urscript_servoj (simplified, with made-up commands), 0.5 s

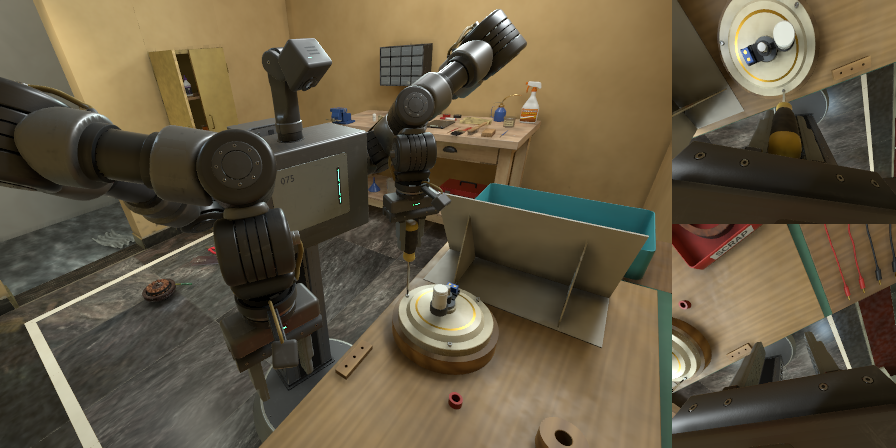R joints 135 33 -126 111 -69 31 -18, 490 -271 247, 1 0 -100, 0 -100 0, 56. L joints 135 17 -108 135 -56 28 11, 349 113 233, 0 0 -100, -33 -94 0, 29. Torso joints 690. Base. Camera 783 -356 634, -74 47 -48, 57 82 -7
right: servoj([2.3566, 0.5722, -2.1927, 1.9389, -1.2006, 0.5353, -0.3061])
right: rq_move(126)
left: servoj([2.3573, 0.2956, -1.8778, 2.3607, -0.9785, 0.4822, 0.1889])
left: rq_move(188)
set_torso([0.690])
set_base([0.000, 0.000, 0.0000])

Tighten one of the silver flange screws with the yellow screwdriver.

left: servoj([2.3630, 0.2860, -1.8833, 2.3592, -0.9699, 0.4792, 1.4453])
left: rq_move(255)
set_base([0.000, 0.000, -0.0002])
